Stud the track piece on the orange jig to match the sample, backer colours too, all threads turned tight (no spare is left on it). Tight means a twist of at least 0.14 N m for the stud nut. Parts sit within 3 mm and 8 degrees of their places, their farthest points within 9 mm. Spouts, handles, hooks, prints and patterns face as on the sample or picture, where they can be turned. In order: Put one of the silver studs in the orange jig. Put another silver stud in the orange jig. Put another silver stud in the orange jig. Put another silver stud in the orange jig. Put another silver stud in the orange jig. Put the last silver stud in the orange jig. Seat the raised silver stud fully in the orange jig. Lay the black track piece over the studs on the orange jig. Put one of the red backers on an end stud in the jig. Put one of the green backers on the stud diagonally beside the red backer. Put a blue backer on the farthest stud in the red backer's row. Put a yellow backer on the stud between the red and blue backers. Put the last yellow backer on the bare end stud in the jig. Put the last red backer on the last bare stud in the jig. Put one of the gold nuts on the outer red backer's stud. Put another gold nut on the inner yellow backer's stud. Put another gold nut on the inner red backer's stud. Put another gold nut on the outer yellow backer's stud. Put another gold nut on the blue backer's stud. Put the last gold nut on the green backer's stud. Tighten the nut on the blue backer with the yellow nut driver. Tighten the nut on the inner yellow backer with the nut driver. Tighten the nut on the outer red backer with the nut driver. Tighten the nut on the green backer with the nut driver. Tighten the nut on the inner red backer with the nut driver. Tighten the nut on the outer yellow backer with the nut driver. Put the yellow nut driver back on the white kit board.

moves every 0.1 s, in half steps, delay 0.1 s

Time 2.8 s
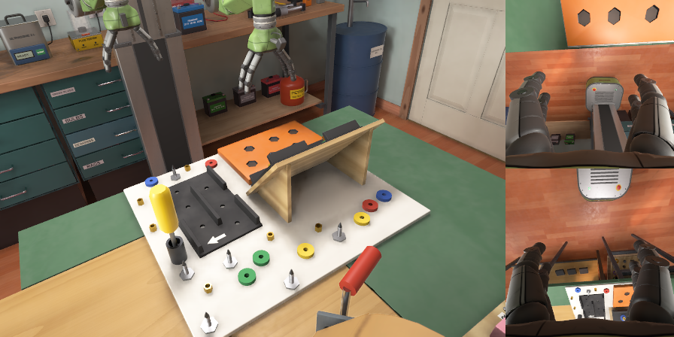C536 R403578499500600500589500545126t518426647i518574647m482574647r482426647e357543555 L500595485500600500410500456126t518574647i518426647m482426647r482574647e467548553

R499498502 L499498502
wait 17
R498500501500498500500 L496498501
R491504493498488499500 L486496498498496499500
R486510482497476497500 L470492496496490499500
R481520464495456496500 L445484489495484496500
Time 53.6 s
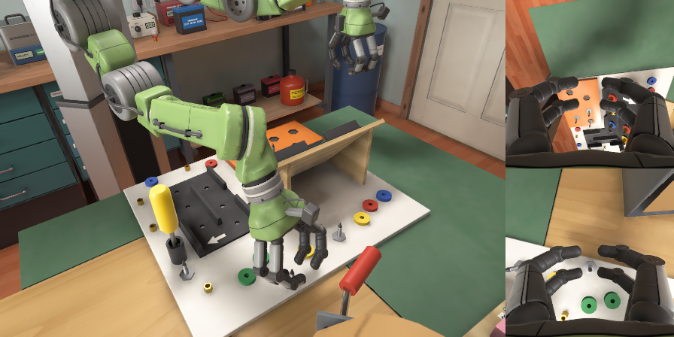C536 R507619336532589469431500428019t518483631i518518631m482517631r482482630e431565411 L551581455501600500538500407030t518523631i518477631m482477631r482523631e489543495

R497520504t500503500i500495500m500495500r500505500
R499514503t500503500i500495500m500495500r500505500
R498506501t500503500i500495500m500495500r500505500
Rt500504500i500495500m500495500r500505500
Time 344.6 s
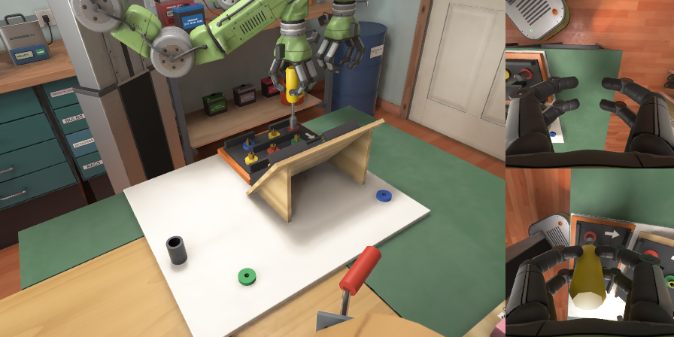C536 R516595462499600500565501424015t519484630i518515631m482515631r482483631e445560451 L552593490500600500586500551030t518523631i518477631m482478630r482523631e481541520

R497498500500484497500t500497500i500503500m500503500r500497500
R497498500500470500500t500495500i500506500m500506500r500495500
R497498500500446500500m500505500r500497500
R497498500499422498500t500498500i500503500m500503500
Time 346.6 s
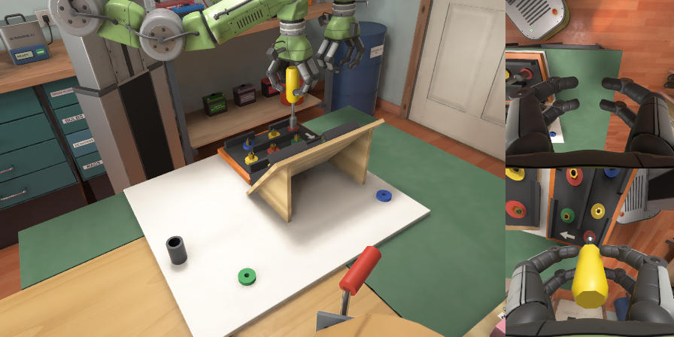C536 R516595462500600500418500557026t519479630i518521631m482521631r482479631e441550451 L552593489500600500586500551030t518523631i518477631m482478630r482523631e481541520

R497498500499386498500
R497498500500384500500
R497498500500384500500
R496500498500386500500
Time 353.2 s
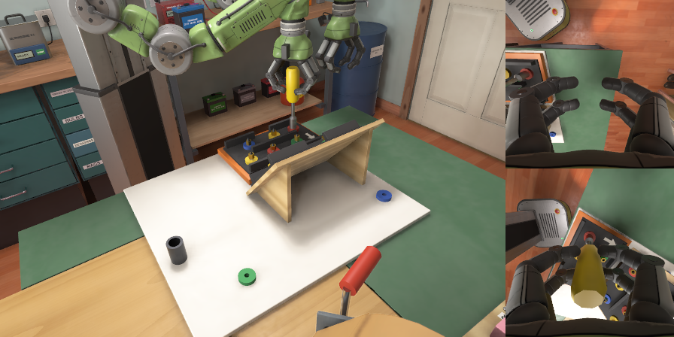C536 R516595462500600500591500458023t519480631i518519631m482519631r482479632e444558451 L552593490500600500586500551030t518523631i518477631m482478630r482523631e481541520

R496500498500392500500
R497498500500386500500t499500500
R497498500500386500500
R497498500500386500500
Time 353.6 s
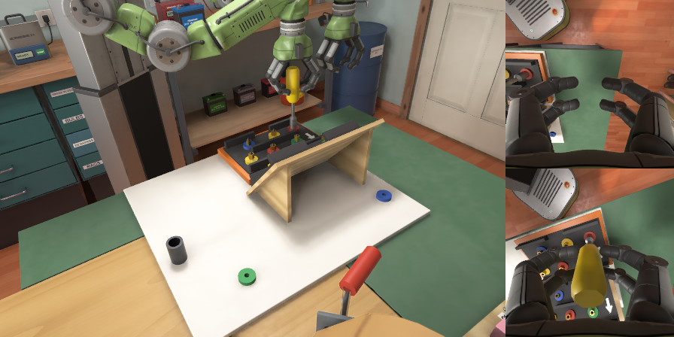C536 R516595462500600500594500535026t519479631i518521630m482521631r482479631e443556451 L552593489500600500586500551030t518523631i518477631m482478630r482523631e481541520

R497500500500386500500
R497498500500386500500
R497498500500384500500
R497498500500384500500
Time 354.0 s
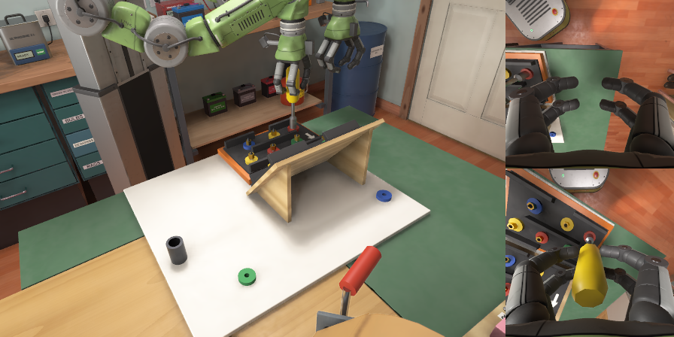C536 R516595462500600500538500593026t518479631i518521630m482521631r482479631e443554451 L552593489500600500586500551030t518523631i518477631m482478630r482523631e481541519

R499498498500386500500
R497498500500386500500
R496500498500386500500
R497500500502386499500
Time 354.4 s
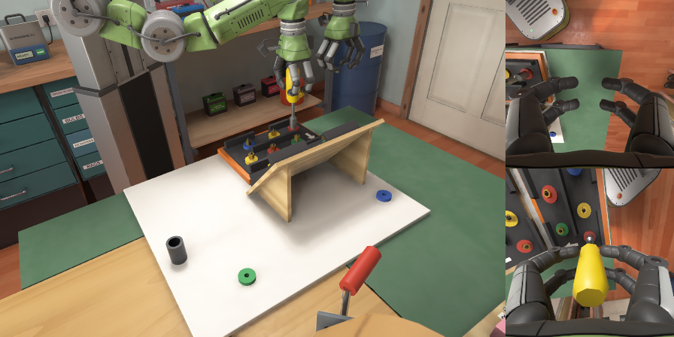C536 R516595462500600500456500590026t518479631i518521630m482521631r482479631e442550451 L552593489500600500586500551030t518523631i518477631m482478630r482523631e481541519

R497498500502386499500
R497498500500386500500
R497498500500386500500
R499498498500384500500
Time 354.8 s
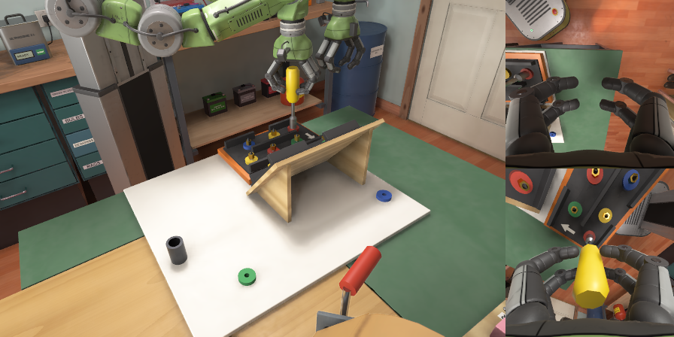C536 R516595462500600500404500529026t518479631i518521630m482521631r482479631e441547451 L552593489500600500586500551030t518523631i518477631m482478630r482523631e481541520

R497498500500386500500
R497498500499392498500
R497498500500400497500
R497498500502422499500
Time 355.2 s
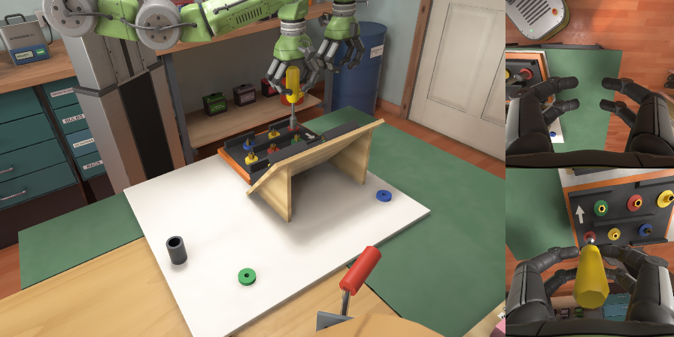C536 R516595462500600500413500451026t518479631i518521630m482521631r482479631e441544451 L552593489500600500586500551030t518523631i518477631m482478630r482523631e481541520

R496500498500446500500
R497498500500470500500
hold
hold
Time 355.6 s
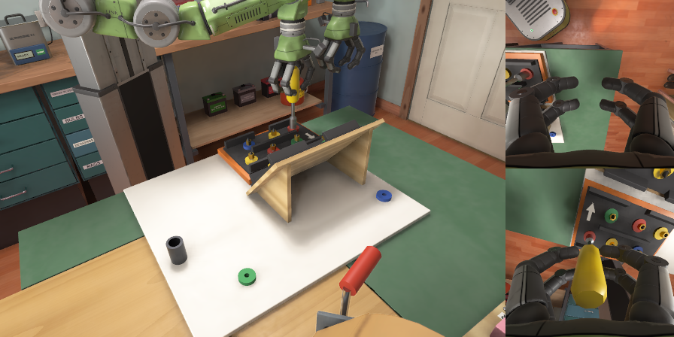C536 R516595462500600500435500424026t518479631i518521630m482521631r482479631e440542451 L552593489500600500586500551030t518523631i518477631m482478630r482523631e481541519

hold
R497500500t500505500i500495500m500495500r500505500
R497502500
Ri500495500m500495500r500505500
R499498498500502500500t500503500i500495500m500495500r500505500
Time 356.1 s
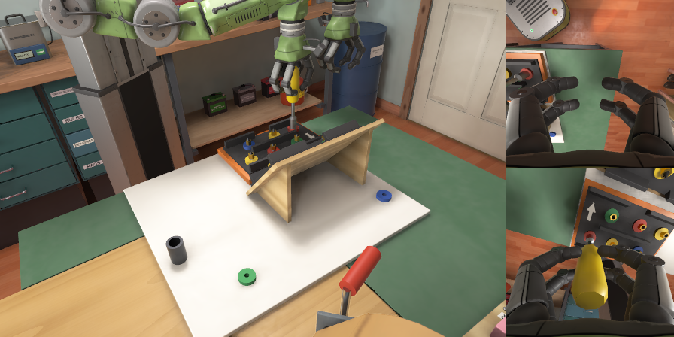C536 R516595462500600500435500424018t518483631i518517630m482518631r482483631e440542451 L552593489500600500586500551030t518523631i518477631m482478630r482523631e481541519

R497498500500512500500t500499500i500495500m500499500r500505500
R497498500500522500500t500500498i500496498m500495497r500504497
R497500500500526500500t500506495i500488493m500487492r500513492
R497500500500526500500t500512492i500480486m500479486r500521485
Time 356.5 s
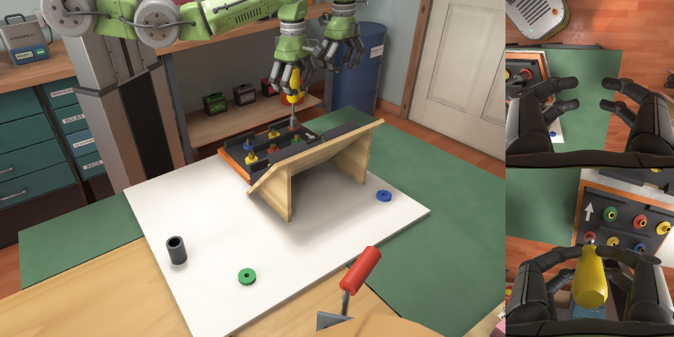C536 R516595462500600500427500431016t518483630i518515631m482516631r482484631e440543451 L552593489500600500586500551030t518523631i518477631m482478630r482523631e481541520

R497498500500524500500t500513492i500479485m500478485r500523484
R497498500500526500500
R497498500500526500500r500523485
R497498500500532500500
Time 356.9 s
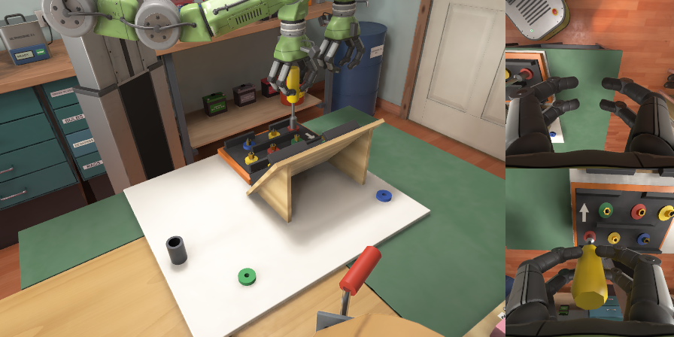C536 R516595462500600500416500446016t518484629i518515630m482516630r482484631e440544451 L552593489500600500586500551030t518523631i518477631m482478630r482523631e481541519

R497498500500560500500
R497498500500592500500
R497498500500610500500
R497498500500614500500
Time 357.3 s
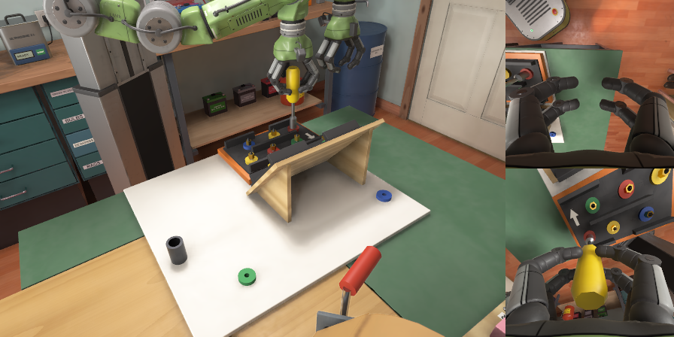C536 R516595462500600500400500494016t518484629i518515630m482516630r482484631e441546451 L552593489500600500586500551030t518523631i518477631m482478630r482523631e481541520

R497498500500616500500
R497498500500614500500
R497498500500614500500
R497498500500614500500
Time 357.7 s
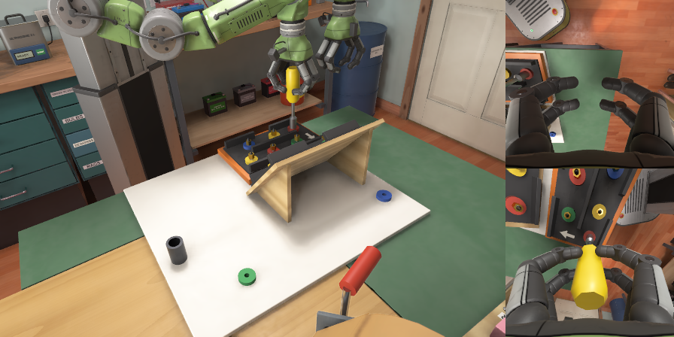C536 R516595462500600500428500570016t518484629i518515630m482516630r482484631e441549451 L552593489500600500586500551030t518523631i518477631m482478630r482523631e481541520

R499498498500614500500
R499498498500610500500
R497498500500592500500
R497498500500572500500
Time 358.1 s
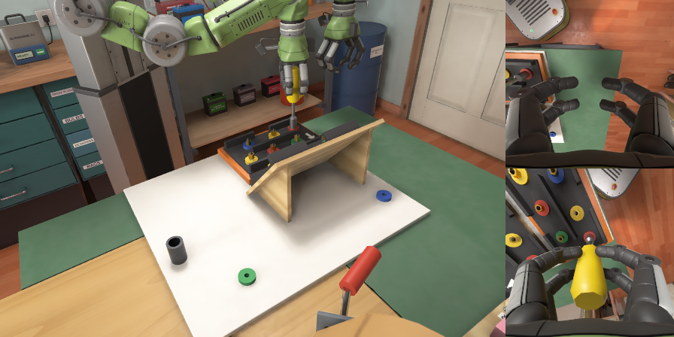C536 R516595462500600500500500600016t518484629i518515630m482516630r482484631e442553451 L552593489500600500586500551030t518523631i518477631m482478630r482523631e481541520

R497498500500564500500
R497498500500560500500
R497498500500560500500
R497498500500560500500
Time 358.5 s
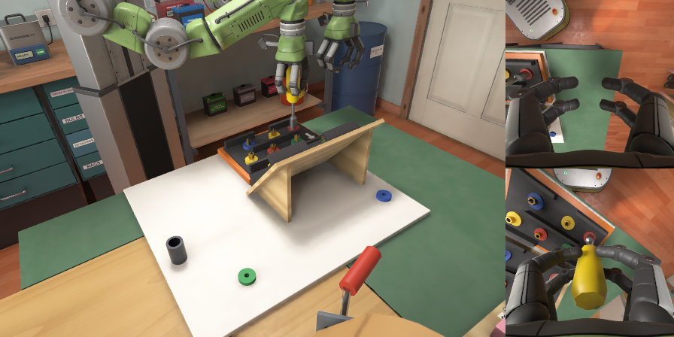C536 R516595462500600500545500589016t518484629i518515630m482516630r482484631e443555451 L552593489500600500586500551030t518523631i518477631m482478630r482523631e481541520

R497498500500560500500
R499498498500560500500
R499498498502560499500
R497498500502558499500
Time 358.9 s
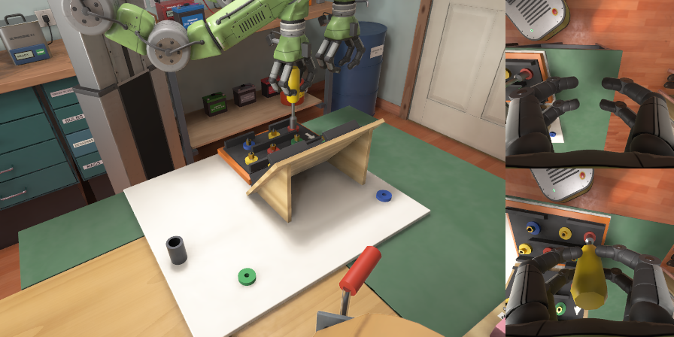C536 R516595462500600500578500562016t518484629i518515630m482516630r482484631e443556451 L552593490500600500586500551030t518523631i518477631m482478630r482523631e481541520

R497498500500546500500
R497498500500530500500
R497498500500522500500
R497498500500522500500
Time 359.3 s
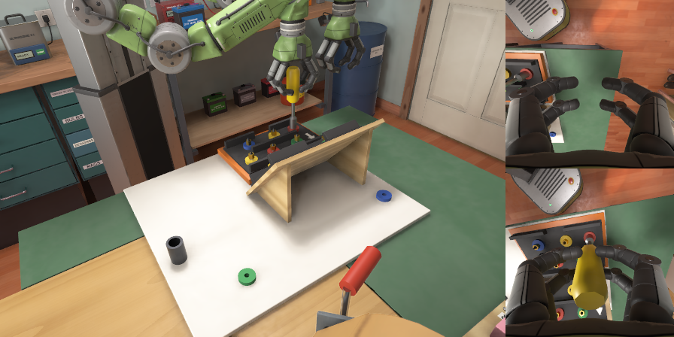C536 R516595462500600500593500537016t518484629i518515630m482516630r482484631e444557451 L552593489500600500586500551030t518523631i518477631m482478630r482523631e481541519

R499498498500522500500
R497498500500492500500
hold
hold
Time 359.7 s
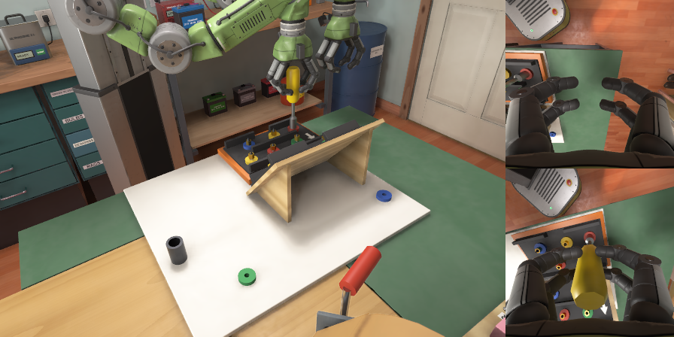C536 R516595462500600499594500535016t518484629i518515630m482516630r482484631e444558451 L552593490500600500586500551030t518523631i518477631m482478630r482523631e481541519

hold
hold
R496498498502494499500t501512494i500480487m500479487r500521486
R496496498502488499500t501510495i500482489m500481489r500519488
R496492498t500509495i500484490m500483490r500518489
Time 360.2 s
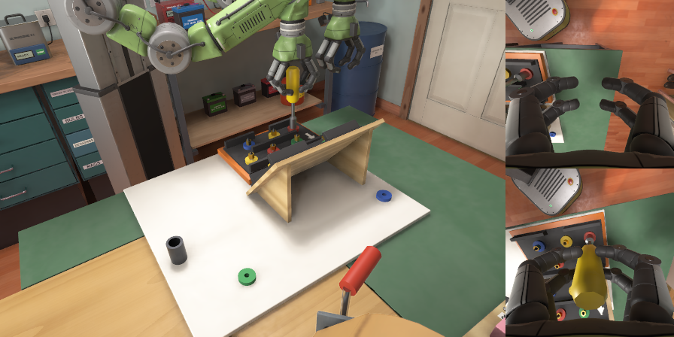C536 R516595462500600500593500538015t519484629i518515630m482515630r482484631e444558451 L552593489500600500586500551030t518523631i518477631m482478630r482523631e481541520

R497486500t500507496i500485491m500486491r500516490e502486499 Le502502499
R499480498i500486492m500487492r500515491
R500474500500498500500t500507496i500487492m500488493
R497474500500492500500i500487493r500514492
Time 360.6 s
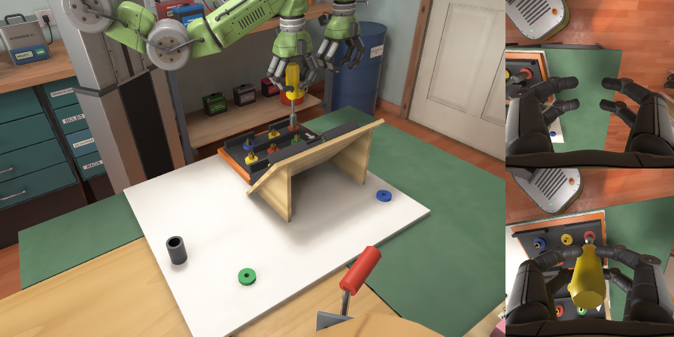C536 R516592462500600500592500540015t519484630i518515630m482514630r482484631e443555451 L552593489500600500586500551030t518523631i518477631m482478630r482523631e481541519

R496474501500484500500t499506497i500488493
R496480498500464500500m500489494
R496486495502440499500
R494494492500418497500r500513492
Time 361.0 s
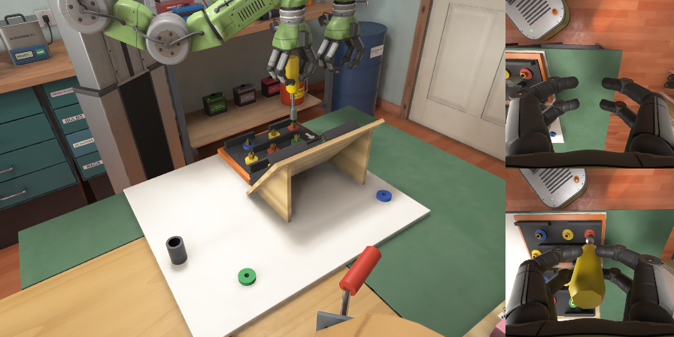C536 R516588462500600500582500557015t519484630i518515631m482514630r482484631e444552451 L552593490500600500586500551030t518523631i518477631m482478630r482523631e481541520

R494496489500404497500t500506496m500489494
R491496486499398496500
R490496482499396496500
R489498481499396496500
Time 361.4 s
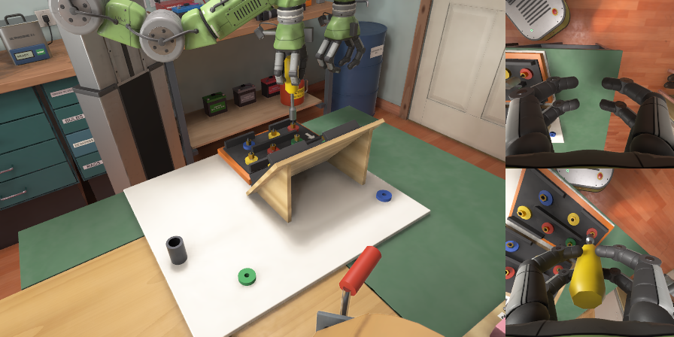C536 R515587460502600501526498596015t519484630i518515630m482514630r482484631e441550450 L552593489500600500586500551030t518523631i518477631m482478630r482523631e481541520

R489498478498394494500
R488498476496394493500
R487496475496396493500
R487498475496396493500
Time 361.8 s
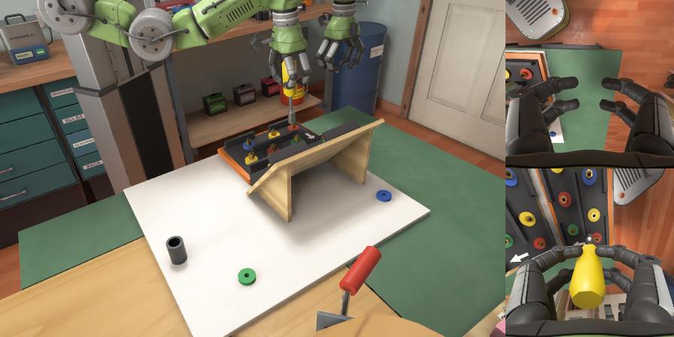C536 R513587455505600502452501588015t519484630i518515630m482514630r482484631e437549448 L552593489500600500586500551030t518523631i518477631m482478630r482523631e481541519

R488498473495396491500
R488500473494396489500
R487498472492396491500
R485500473491394489500
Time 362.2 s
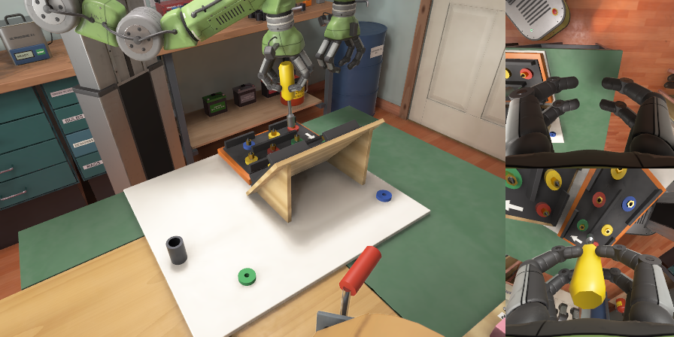C536 R511587449509599504405508531015t519484630i518515630m482514630r482484631e432547446 L552593489500600500586500551030t518523631i518477631m482478630r482523631e481541519

R487500475491394489500
R489500478490396491500
R489500478488396489500
R491500479488396489500
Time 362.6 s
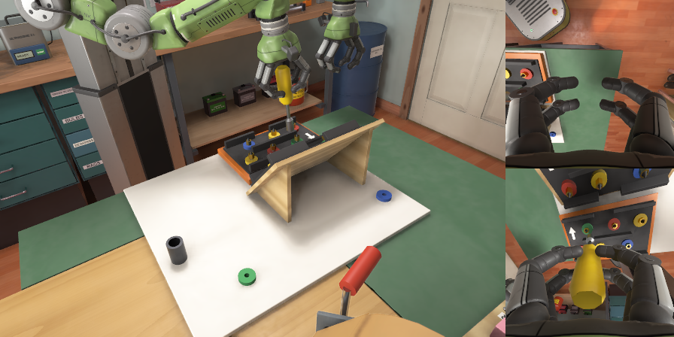C536 R509587444513599506411514456015t519484630i518515630m482514630r482484631e427546444 L552593489500600500586500551030t518523631i518477631m482478630r482523631e481541519

R492500481487398490500
R494500487485402492500
R494500489487408490500
R495500494489428493500
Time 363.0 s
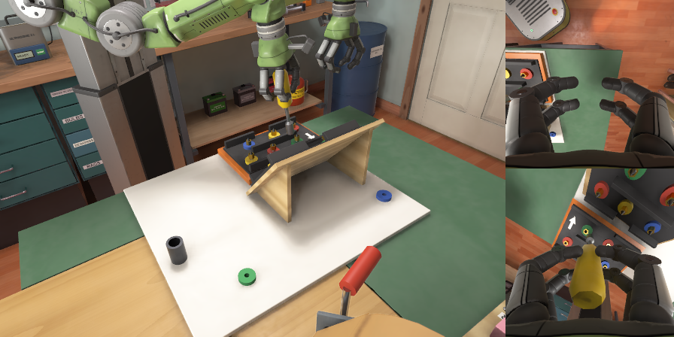C536 R508588441515599507464512407015t519484630i518515630m482514630r482484631e424544443 L552593489500600500586500551030t518523631i518477631m482478630r482523631e481541519

R496502495493452495500
R497502500496474498500m501490494r501513492
R497500500499490498500m501490494r501513492
Ri501489494m501490495r501513492
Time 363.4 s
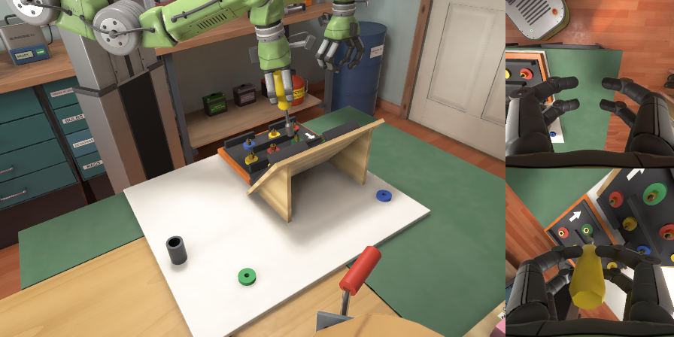C536 R508589440515599507495508400015t519484630i518515630m482514630r482484631e423543443 L552593489500600500586500551030t518523631i518477631m482478630r482523631e481541519

hold
hold
R505502503502490499500
R512506505502484499500
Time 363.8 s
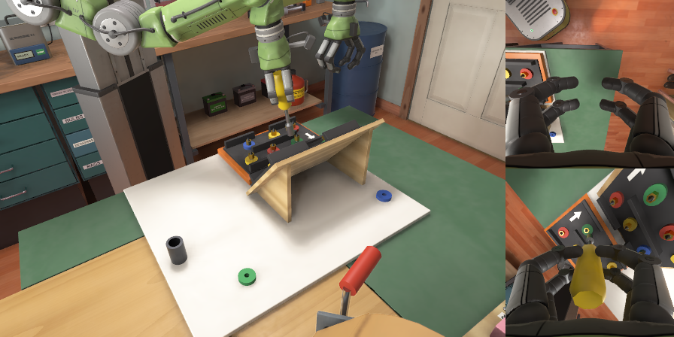C536 R508589440516598508496508400015t519484630i518515631m482514630r482484631e423543443 L552593489500600500586500551030t518523631i518477631m482478630r482523631e481541519

R515508506502488499500
R511508507
R507506505
R503504503
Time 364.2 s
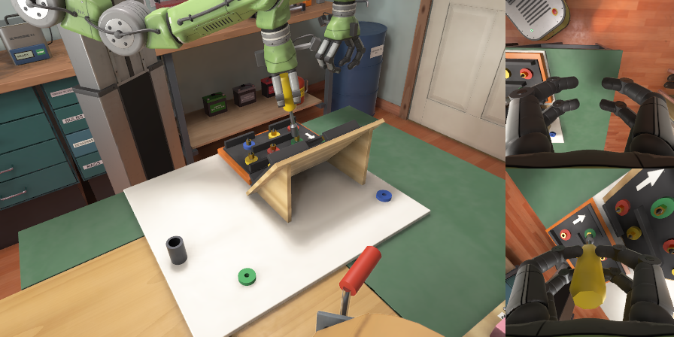C536 R511591441516598510503509400015t519484630i518515631m482514630r482484631e425543443 L552593489500600500586500551030t518523631i518477631m482478630r482523631e481541519

R498502501
R498502501
R501500502
R505500503
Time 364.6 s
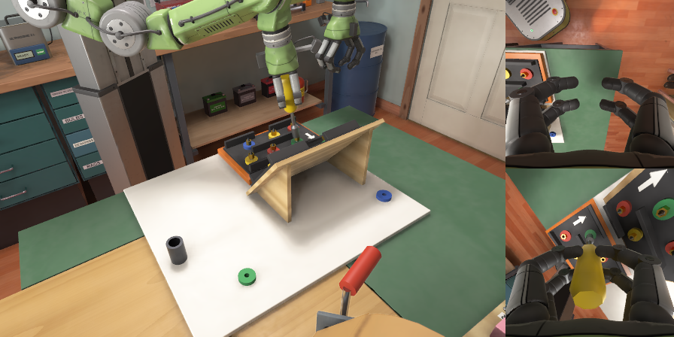C536 R512592441516598510503509400015t519484630i518515631m482514630r482484631e426543443 L552593489500600500586500551030t518523631i518477631m482478630r482523631e481541520

R507500505497500503500
R508500506495500507500
R512500508493500514500i501489494m501490495r501513492
R516500510491500518500i501489494m501490495r501513493
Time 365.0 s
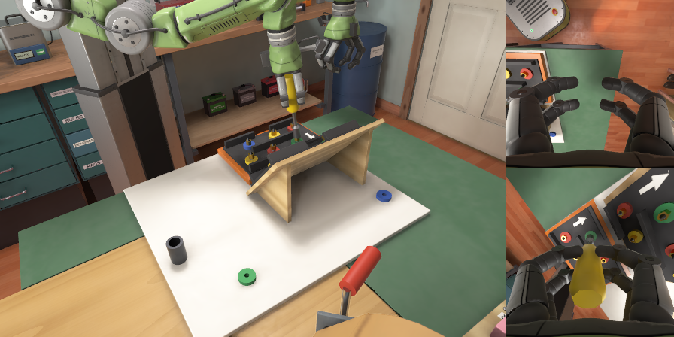C536 R514592442512599507503507400015t519484630i518515631m482514630r482484631e429543443 L552593489500600500586500551030t518523631i518477631m482478630r482523631e481541519

R515500508491500518500i501489494m501490495r501513493
R509500508493500514500i501489494m501490495r501513493
Ri501489494m501490495r501513492
Ri501489494m501490495r501513492
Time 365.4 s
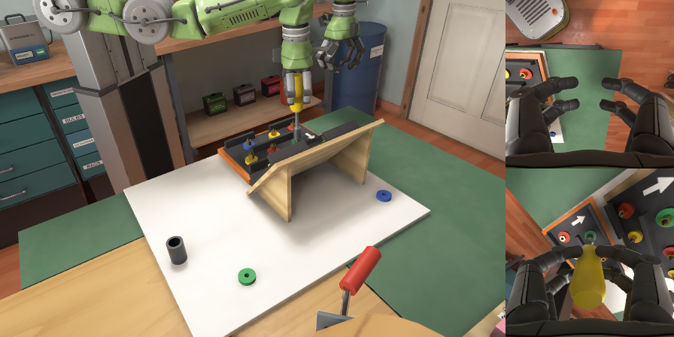C536 R516593444500600501502501400015t519484630i518515631m482514630r482484631e438539444 L552593489500600500586500551030t518523631i518477631m482478630r482523631e481541519

Ri501489494m501490495r501513492
Ri501489494m502490495r501513492
Rt499506496i502489494m502490495r502513492
Ri502489494m502490495r502513492
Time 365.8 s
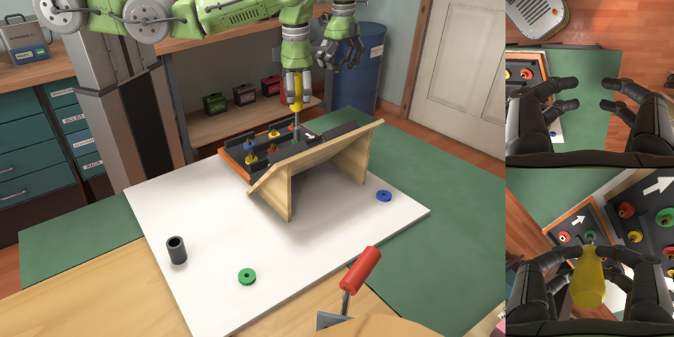C536 R516593444501600501502501400015t519484630i518515631m482514630r482484631e439538445 L552593489500600500586500551030t518523631i518477631m482478630r482523631e481541520

R500500500500502500500i502489494m502490495r502513492
R500502500500508500500i502489494m502490495r502513492
R497504500500522500500i502489493m502490494r502513492
R497504500502540499500i502489494m502490495r502513493
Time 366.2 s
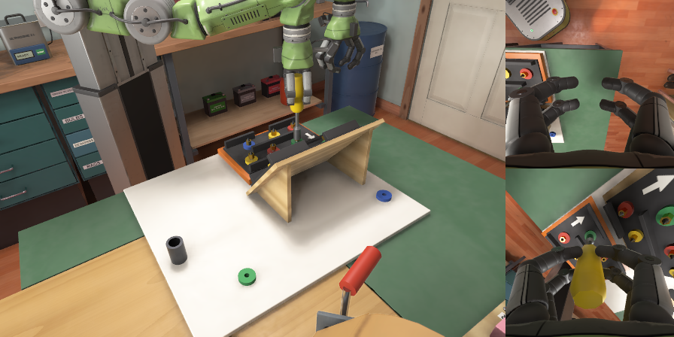C536 R516593444500600501498501400016t518484630i518515631m482515631r482485631e439539445 L552593489500600500586500551030t518523631i518477631m482478630r482523631e481541519

R497506500502564499500i502489494m502490495r502513493
R498508501500592500500i502489494m502490495r502513493
R497506503500608500500i502489494m502490495r502513493
R498500501499614498500i502489494m502490495r502513493
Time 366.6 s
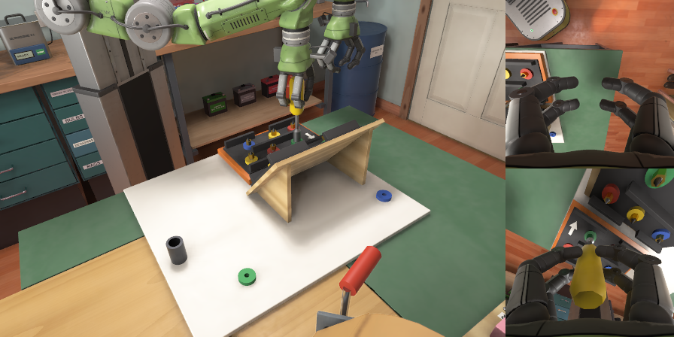C536 R516595444501600501447502415016t518484630i518515631m482515631r482485631e439542445 L552593489500600500586500551030t518523631i518477631m482478630r482523631e481541519

R498498501500616500500i502489494m502490495r502513493
R498498501500616500500i502489494m502490495r502513493
R498500501500618500500i502489493m502489494r502513492
R498500501500616500500i502489493m502489494r502513492
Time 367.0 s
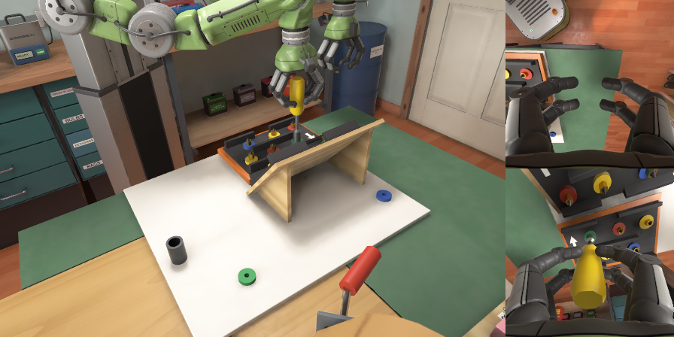C536 R517595444502600500402502482016t518483630i518515631m482515631r482484631e439546445 L552593489500600500586500551030t518523631i518477631m482478630r482523631e481541520

R498498501500616500500i502489493m502489494r502513492
R498498501500616500500i502489494m502489495r502513493
R500500500500616500500i502489494m502489494r502513493
R500498500500616500500i502489494m502489494r502513493
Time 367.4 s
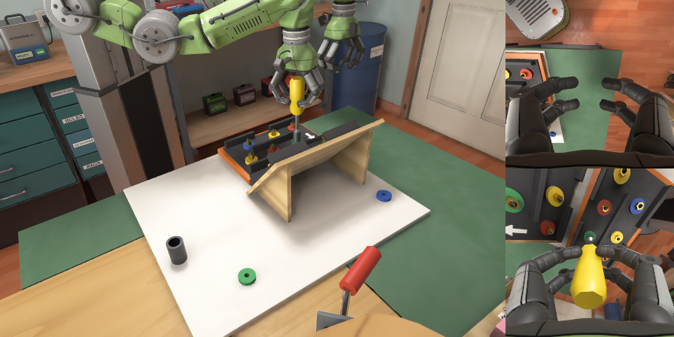C536 R517595444501600499421502562016t518483630i518515630m482515631r482485631e440549445 L552593489500600500586500551030t518523631i518477631m482478630r482523631e481541520

R499498498500618500500i502489494m502489494r502513493
R499500498500618500500i502489494m502489494r502513493
R499498498500616500500i502489494m502489494r502513493
R497498500500616500500i502489494m502489494r502513493
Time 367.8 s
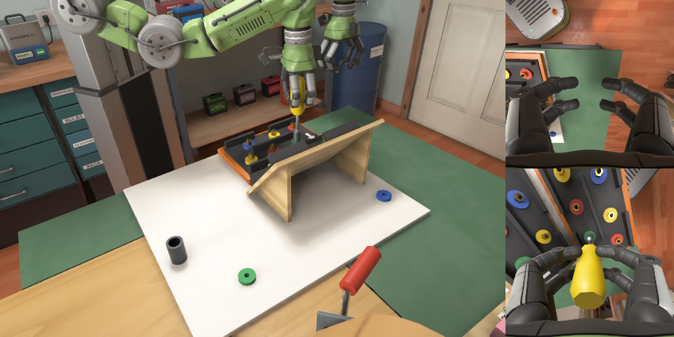C536 R517595444500600499495501600016t518483630i518515630m482515631r482485631e442552445 L552593489500600500586500551030t518523631i518477631m482478630r482523631e481541520

R497498500500616500500i502489494m502489494r502513493
R499500498500616500500i502489494m502489494r502513493
R499498498500616500500i502489494m502489494r502512493
R496498498500616500500i502489494m502489494r502512493
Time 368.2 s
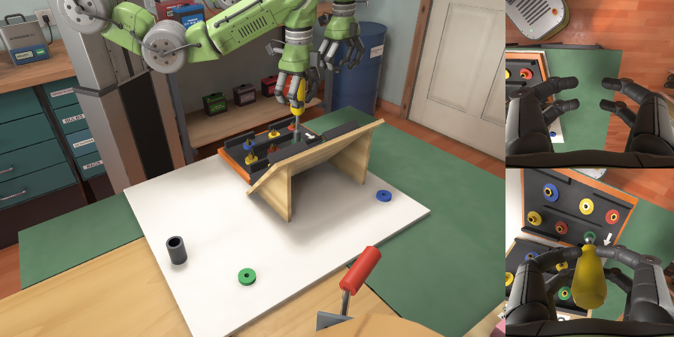C536 R517595444499600499571502571016t518483630i518515631m482515631r482485631e444555445 L552593489500600500586500551030t518523631i518477631m482478630r482523631e481541519

R496500498502616499500i502489494m502489494r502512493
R497498500502616499500i502489494m502489494r502512493
R497498500500610500500i502489494m502489494r502512493
R496500498500598500500i502489494m502489494r502512493
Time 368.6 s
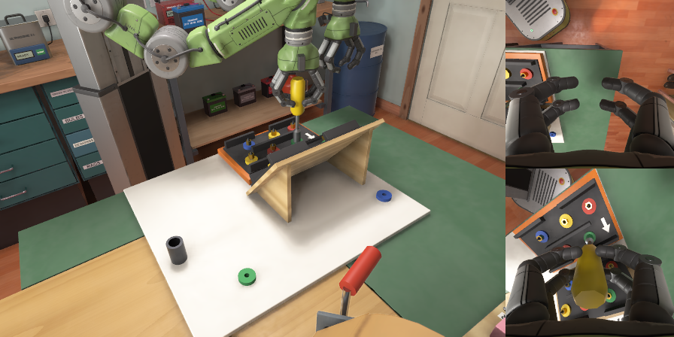C536 R517595444499600501600501494016t518483630i518516631m482515631r482485631e444558445 L552593489500600500586500551030t518523631i518477631m482478630r482523631e481541520

R497500500500580500500i502489494m502489494r502512493
R497498500501558502500i502489494m502489494r502512493
R497498500500536500500i502489494m502489494r502512494
Ri502489494m502489494r502512494
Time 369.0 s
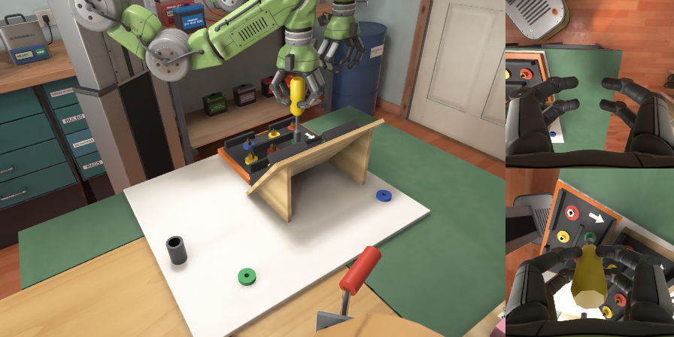C536 R517595444499600501583502445016t518483630i518516631m482515631r482485631e445559444 L552593489500600500586500551030t518523631i518477631m482478630r482523631e481541520

Ri502489494m502489494r502512494
R497498500502500499500i502489494m502489494r502512494
Ri502489494m502489494r502512494
R497498500500500500500i502489494m502489494r502512494
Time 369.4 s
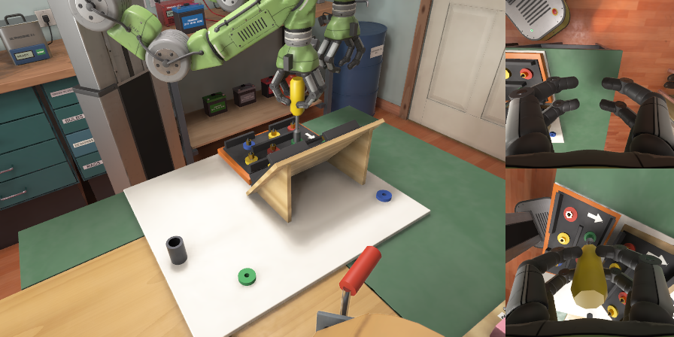C536 R517595444500600502581501442016t518483630i518516631m482515631r482485631e445560444 L552593489500600500586500551030t518523631i518477631m482478630r482523631e481541520

Ri502489494m502489494r502512494
Ri502489494m502489494r502512494
Rt500504498i501494497m501494497r501506497
R497498500500498500500t500500499i500499500m500499500r500501500
Rt500499500i500501500m500501500r500499500
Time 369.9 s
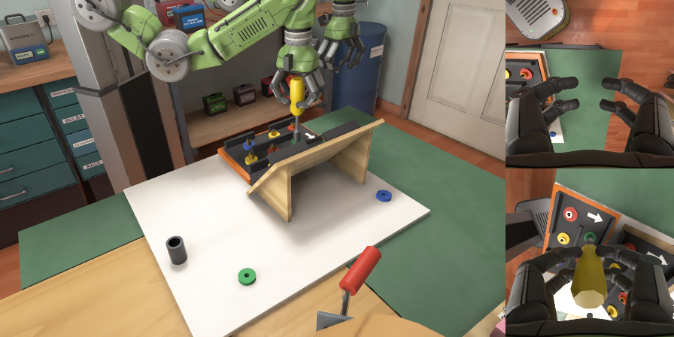C536 R517595444499600501581501442016t518483630i518515631m482515631r482485631e445560444 L552593489500600500586500551030t518523631i518477631m482478630r482523631e481541520

R497498500500496500500t500498500i500502500m500502500r500498500
R496498501499488498500t500497500i500503500m500503500r500497500
R496498501499478498500t500497500i500504500m500504500r500497500
R497498503499458498500t500497500i500504500m500504500r500496500
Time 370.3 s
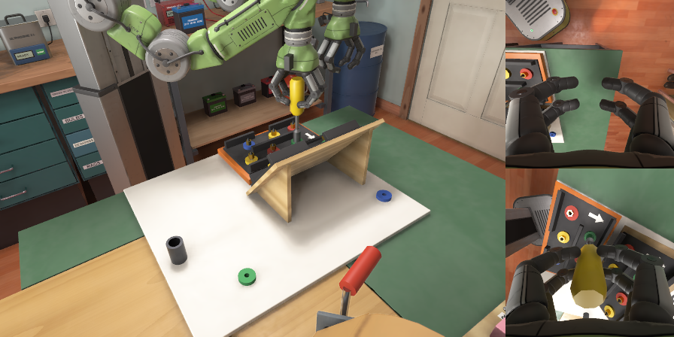C536 R517595444499600501585501447021t518481630i518518631m482517631r482482631e445560445 L552593489500600500586500551030t518523631i518477631m482478630r482523631e481541520

R497498503499434498500
R497498503500412500500t500500501
R497498500500398500500
R497500500500392500500
